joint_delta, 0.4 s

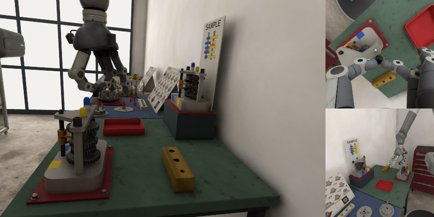R joints 29 16 6 138 -9 29 -70, 389 -138 199, 2 1 -100, 76 65 2, 7, tips 0 -17 158, 30 97 176, 0 13 160, -30 95 176. Torso joints 886. Base. Camera 356 -711 300, 37 89 -25, 93 -37 8

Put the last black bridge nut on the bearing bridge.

R528490520522494491416493t500506496i500500500m500490495r500500500
